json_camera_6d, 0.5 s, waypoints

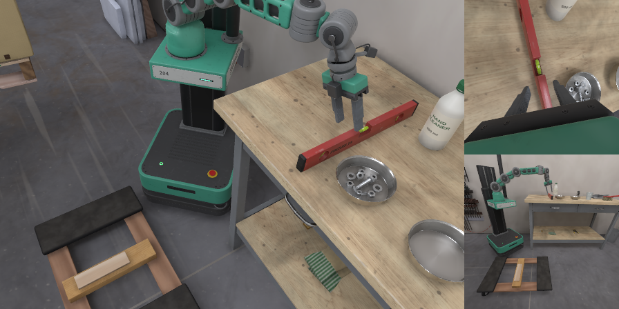R 315 -90 1019, 28 76 59, 52 40 -76, 56. Camera 1669, 4 -67 -74
{"arm": {"position": [0.315, -0.090, 1.019], "rotation": [0.809, -0.515, 0.283, 0.519, 0.400, -0.755], "gripper": 0.056}}

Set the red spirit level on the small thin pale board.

{"arm": {"position": [0.318, -0.047, 1.044], "rotation": [0.809, -0.515, 0.284, 0.519, 0.400, -0.755], "gripper": 0.056}}
